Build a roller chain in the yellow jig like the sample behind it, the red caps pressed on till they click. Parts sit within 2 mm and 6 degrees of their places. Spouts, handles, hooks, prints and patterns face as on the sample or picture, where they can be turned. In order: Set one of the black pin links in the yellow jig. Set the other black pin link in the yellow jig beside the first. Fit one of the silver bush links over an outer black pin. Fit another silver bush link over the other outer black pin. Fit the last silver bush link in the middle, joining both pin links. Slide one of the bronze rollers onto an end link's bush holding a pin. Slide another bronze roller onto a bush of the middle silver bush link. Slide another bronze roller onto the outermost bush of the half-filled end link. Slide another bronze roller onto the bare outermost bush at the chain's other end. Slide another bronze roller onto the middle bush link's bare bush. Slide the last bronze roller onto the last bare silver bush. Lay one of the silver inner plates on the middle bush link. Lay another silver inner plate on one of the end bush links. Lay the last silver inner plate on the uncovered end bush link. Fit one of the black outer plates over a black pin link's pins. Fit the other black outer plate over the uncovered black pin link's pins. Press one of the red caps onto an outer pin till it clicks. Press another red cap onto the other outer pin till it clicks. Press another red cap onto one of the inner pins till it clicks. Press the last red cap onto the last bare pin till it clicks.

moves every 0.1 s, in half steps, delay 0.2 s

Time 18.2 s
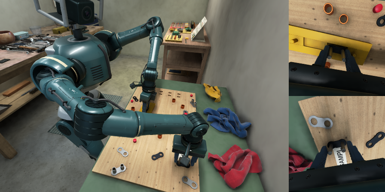C536 R539643332499600499402499521053e469566317 L501640409490599497536507593041e514543473

L500504500505498488500
L500502500504500492500
L500502500502498496500
L500502500
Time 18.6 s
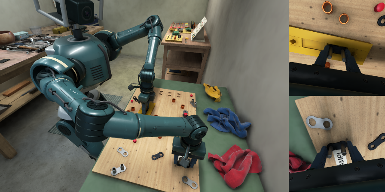C536 R539644332499600499402500521053e469567317 L501641409498600500536500593041e512540468

hold
hold
R500500500500500500460 L500502500500500500510
R500500500500500500460 L500502500500500500506
R500500500500500500460
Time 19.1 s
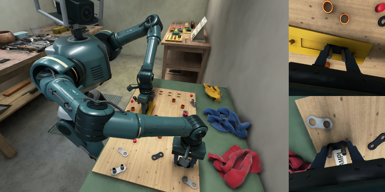C536 R539644332500600499402500521053e469567317 L501641409500600501535500594041e511540467

hold
hold
R500500500500500500460
R500500500500500500490
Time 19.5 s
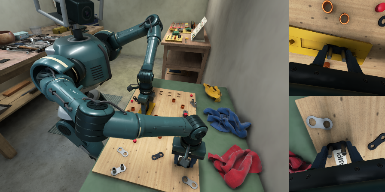C536 R539644332500600499402500521042e469567317 L501641409500600501535499594047e511540467

R500500500500500500490
R500496500500504500490 L500492500
R500486500500510502500 L500480500
R494474508502520502500 L500460502
R487466521502530500500 L500442506500496500500
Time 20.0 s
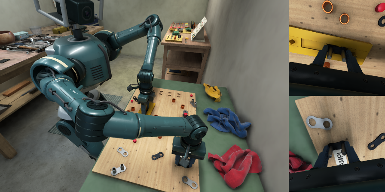C536 R539644332499600499403499523041e469566317 L501640409500600501535500594047e511539468

R474468533502534500500 L503442520500490500500e486462535
R465474548502536502500 L508458540500484500500
R459484558502538504500 L513480553500480500488
R457490560502538504500 L515494559500478500500
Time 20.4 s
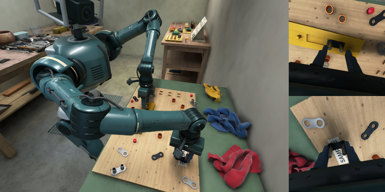C536 R535638338499600501410499544041e466561315 L502629412500600500531500595047e509532476

R455492563502536502500 L517500559502478500500
R455492563502536502500 L515502559502478500500
R457492562502538502500e496478502 L515504559500478500500
R455494563502538504500 L515506561500478500500e497506562
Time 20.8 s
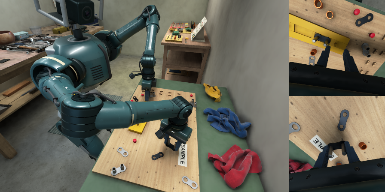C536 R526635351498600502425497566041e464558314 L505628424500600501515499599035e508530487

R455494563502538504500 L515510559500478500500e502524568
R455494563502538504500 L515512555500478500500e504534570
R455494563502536504500 L515512549500480500500e503538564
R455492563502536504500 L512510543500480500500e501534556
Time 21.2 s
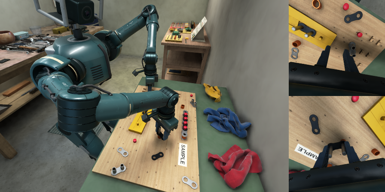C536 R516634364497600504446495584041e464554315 L508629437500600500499500600035e508534502

R457492562502538504500 L510514540502478500500e501534548
R457494560500538504500 L510514532502478500500e500536542
R457496558500538504500 L507514526500478500500e500538536
R459496556502536504500 L505514520500478500500e502538528
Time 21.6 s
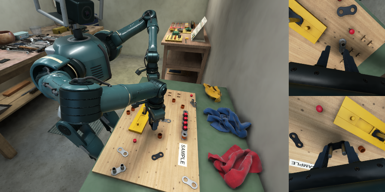C536 R507632377496600506471493595041e466550319 L511632446499600501483499599035e508542513

R465498550502536504500 L503514514500478500500e501530520
R470504544500538504500 L502514508500478500500
R478508533500538504500 L502514504500484500500
R483514525502536504500 L502512502
